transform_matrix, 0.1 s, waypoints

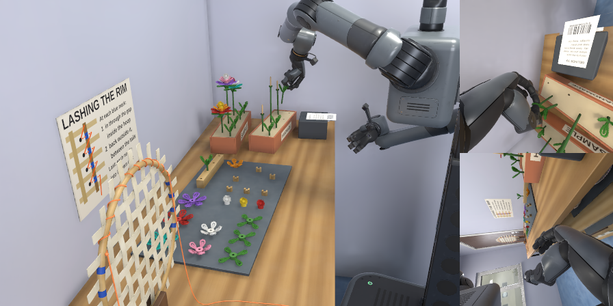R 218 -57 941, -34 83 44, 64 55 -53, 50, tips 17 13 124, 27 79 125, 6 80 125, -16 80 121. L 554 -176 1046, 57 30 -76, 10 90 43, 0, tips 17 -37 107, 24 -53 109, 6 -44 67, -13 -41 60. Base. Camera -25 1328 1491, 45 -79 -41, -88 -47 -5
right matrix: 0.683 0.645 -0.343 0.218 -0.100 0.548 0.831 -0.057 0.723 -0.534 0.439 0.941; gripper: 0.050; thumb: 0.017 0.013 0.124; index: 0.027 0.079 0.125; middle: 0.006 0.080 0.125; ring: -0.016 0.080 0.121
left matrix: -0.816 0.101 0.570 0.554 0.322 0.897 0.303 -0.176 -0.481 0.430 -0.764 1.046; gripper: 0.000; thumb: 0.017 -0.037 0.107; index: 0.024 -0.053 0.109; middle: 0.006 -0.044 0.067; ring: -0.013 -0.041 0.060
base: 0.000 0.000 0.000

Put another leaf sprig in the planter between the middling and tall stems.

right matrix: 0.682 0.648 -0.340 0.217 -0.097 0.541 0.836 -0.058 0.725 -0.537 0.432 0.941; middle: 0.006 0.081 0.125
left matrix: -0.830 0.102 0.548 0.551 0.314 0.898 0.308 -0.167 -0.461 0.428 -0.777 1.005; thumb: 0.018 -0.038 0.106; index: 0.024 -0.049 0.107
base: 0.000 0.000 0.001
